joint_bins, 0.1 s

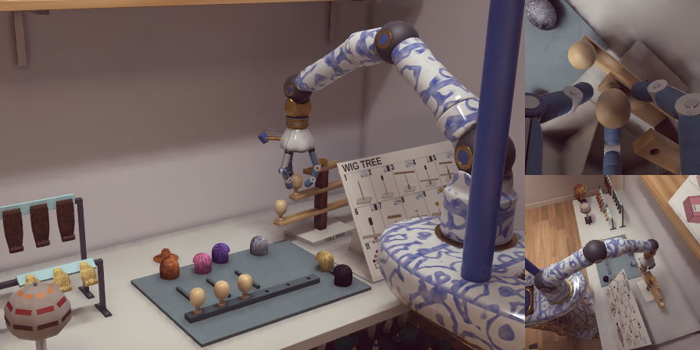R joints 9 52 18 73 -17 58 86, 635 7 177, 1 -1 -100, 27 -96 1, 43, tips 0 -30 146, 26 14 147, -26 15 147. Torso joints 588. Base. Camera -735 1090 747, 78 -55 -30, -58 -82 1

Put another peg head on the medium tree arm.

128 124 128 127 129 132 127 78 128 128 128 128 128 128 128 128 128 128 128 128 128
